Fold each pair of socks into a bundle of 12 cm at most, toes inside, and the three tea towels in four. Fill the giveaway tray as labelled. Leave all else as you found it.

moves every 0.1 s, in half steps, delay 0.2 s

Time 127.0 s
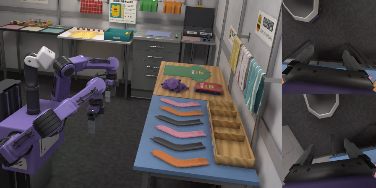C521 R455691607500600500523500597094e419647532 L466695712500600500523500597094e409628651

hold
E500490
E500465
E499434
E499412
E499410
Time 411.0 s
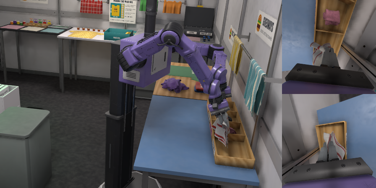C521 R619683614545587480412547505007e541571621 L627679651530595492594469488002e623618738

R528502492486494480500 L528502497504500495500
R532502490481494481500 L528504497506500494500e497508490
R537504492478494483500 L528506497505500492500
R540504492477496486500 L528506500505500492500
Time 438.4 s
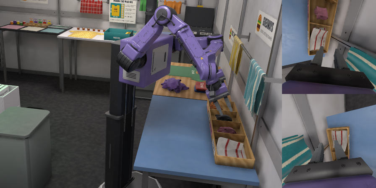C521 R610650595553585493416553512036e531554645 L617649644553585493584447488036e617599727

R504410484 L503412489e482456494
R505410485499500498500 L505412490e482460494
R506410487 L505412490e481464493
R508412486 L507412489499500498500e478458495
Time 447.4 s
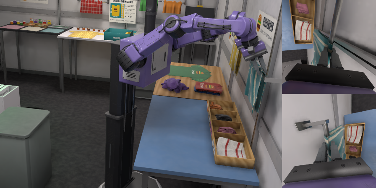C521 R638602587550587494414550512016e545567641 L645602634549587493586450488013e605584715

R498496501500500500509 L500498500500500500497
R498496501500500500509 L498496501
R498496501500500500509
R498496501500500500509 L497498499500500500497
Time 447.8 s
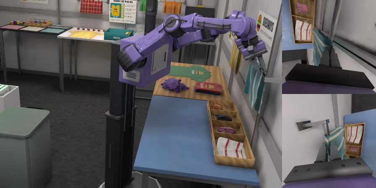C521 R638601588550587494414550512014e545566641 L645601634549587493586450488007e604584715

R498498501500500500509 L497498499
R498498501500500500509
R496498500500500500509
R496498500500500500509
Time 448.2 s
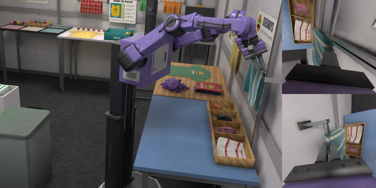C521 R638601588549587493414550511012e544566641 L645600635550586493585449489003e604583715

R497500499500500500509 L493504500502500503509
R500498500500500500509 L495504499
R499500498500500500509
R499500498500500500509 L496502498
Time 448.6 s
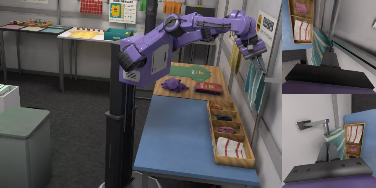C521 R638600588549587493414550511010e544566641 L645600635550586494586450489004e604583715

R500500500500500500509
R498498501500500500509
R498498501500500500509
R498500501500500500509
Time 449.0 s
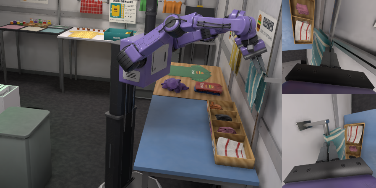C521 R638600588549587493414550511008e544566641 L645600635550587494586450489004e604583715

R500500500500500500509
R500500500500500500509
R500500500500500500509
R499500498500500500509
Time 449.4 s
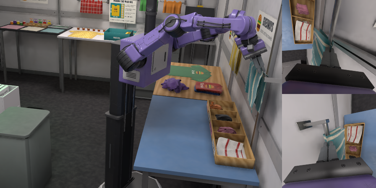C521 R638600588549587493414550511007e544566641 L645600635550587494586450489004e604583715

R499500498500500500509
R500500500500500500509
R500500500500500500509
R500500500500500500509
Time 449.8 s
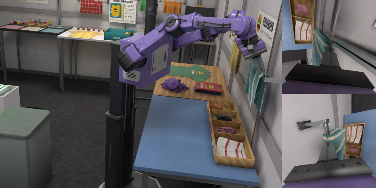C521 R638600588549587493414550511005e544566641 L645600635550587494586450489004e604583715

R498500501500500500509
hold
R500500500500500500497
R500500500
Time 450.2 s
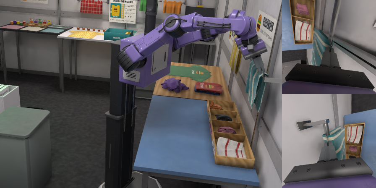C521 R638600588549587493414550511003e544566641 L645600635550587494586450489004e604583715

hold
R500500500500500500509
hold
hold
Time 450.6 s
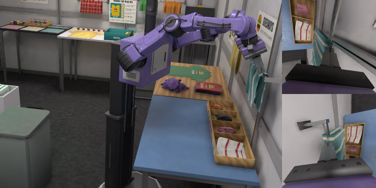C521 R638600588549587493414550511002e544566641 L645600635550587494586450489004e604583715

hold
hold
hold
hold
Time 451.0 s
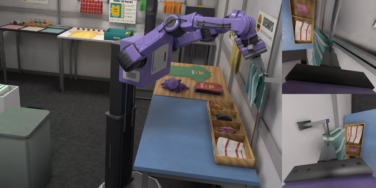C521 R638600588549587493414550511003e545566641 L645600635550587494586450489004e604583715

R499500498500500500504 L496502498498502501504
hold
L495504499501502502504
hold
hold
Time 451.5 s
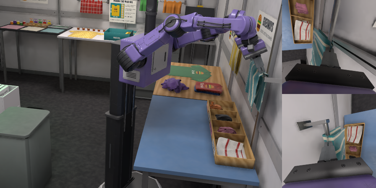C521 R638600588549587493414550511002e545566641 L645600635550586493585449489003e604583715

hold
R498500501
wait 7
R496498500 L492504498
R496496500 L492502498
R494492501502500499500 L487498498
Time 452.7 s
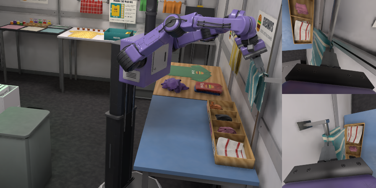C521 R638600588549587493414550511002e544566641 L645600635551586494585449488003e604583715

R494488501 L485494498
R491486501 L485492498
R493486500 L488490500499500503500
R493486500 L491490501
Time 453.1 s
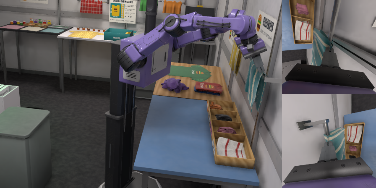C521 R637599588550587494414550512002e544565642 L643599635550587494586450488003e603583715

R494486501 L494490501
R495486503 L494490501
R494488501 L492488502
R493488500 L492488502
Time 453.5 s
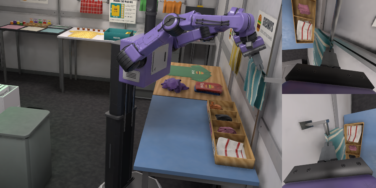C521 R636597588550587494414550512002e543565642 L642597634549587493586451488003e602582715

R493488500 L492488502
R493488500 L494488501
R494488501 L494488501e495500496
R491488501 L494488501
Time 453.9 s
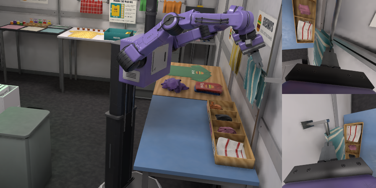C521 R635595588550587494414550512002e542564642 L641595635549587493586451488003e601580715

R493488500 L494488501
R493490500 L496490500
hold
R498496501 L498498501
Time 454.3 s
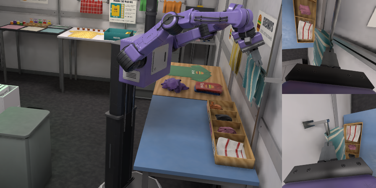C521 R634593588550587494414550512002e542563642 L640593635549587493586451488003e601580714

hold
hold
hold
hold
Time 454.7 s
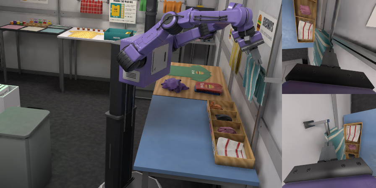C521 R633592588550587494414550512002e542563642 L639593635549587493586451488003e600580714

hold
hold
hold
hold
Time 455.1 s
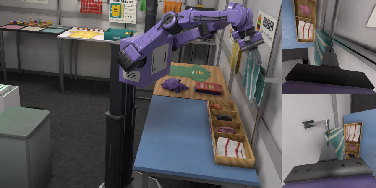C521 R633592588550587494414550512002e542563642 L639593635549587493586451488003e600580714

hold
hold
hold
hold
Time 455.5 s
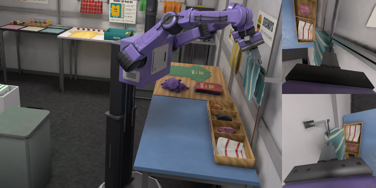C521 R633592588550587494414550512002e542563642 L639593635549587493586451488003e600580714

hold
hold
hold
hold
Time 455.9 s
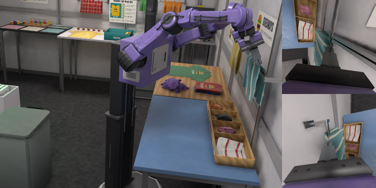C521 R633592588550587494414550512002e542563642 L639593635549587493586451488003e600580714

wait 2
R497494499499502498500 L498492501
R494486501 L497484502
R489476502 L491474505499500498500
R485470502499500498500 L487466506498500497500
